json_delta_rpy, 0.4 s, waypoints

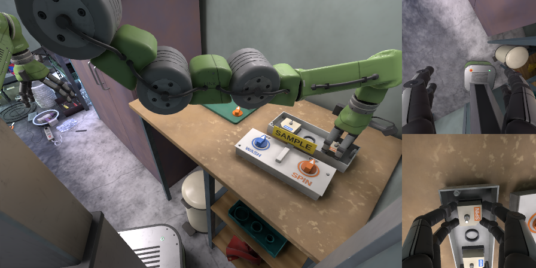R 85 -782 34, 0 0 -100, -55 83 0, 44, tips 18 -29 147, 18 31 146, -18 28 146, -18 -27 146. L 430 160 107, 0 0 -100, 0 -100 0, 126, tips 18 74 147, 18 -74 147, -18 -74 147, -18 74 147. Base. Camera -286 -339 524, 72 -6 -70, -13 -99 -5

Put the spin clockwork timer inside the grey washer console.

{"right": {"position": {"x": -0.7, "y": 0.0, "z": -0.5}, "grip": 0.38, "thumb": {"thumb_x": 0.0, "thumb_y": -2.0, "thumb_z": 0.0}, "index": {"index_x": 0.0, "index_y": 2.0, "index_z": 0.0}, "middle": {"middle_x": 0.0, "middle_y": 2.0, "middle_z": 0.0}, "ring": {"ring_x": 0.0, "ring_y": -2.3, "ring_z": 0.0}}, "left": {"rotation": {"roll": -0.1, "pitch": 0.0, "yaw": 0.0}}, "base": {"forward": 0.1, "left": 0.0, "turn_left": 0.0}}
